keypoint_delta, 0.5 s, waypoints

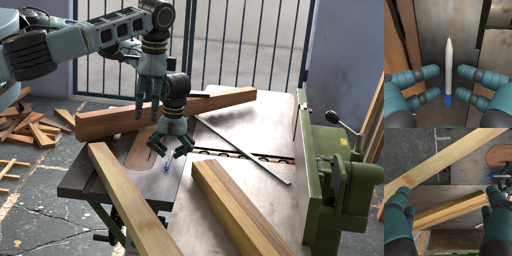R -56 554 1426, 0 100 0, 11 0 99, 112, tips 19 -66 131, 19 66 131, -19 66 131, -19 -66 131. L -3 809 1673, -1 100 0, 99 1 -11, 21, tips 19 19 109, 19 -18 109, -19 -19 109, -19 19 109. Camera 818, 3 39 92, 100 -8 0

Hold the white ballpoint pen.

R500500500 L500518501506500499497500500t500500500i500500500m500500500r500500500
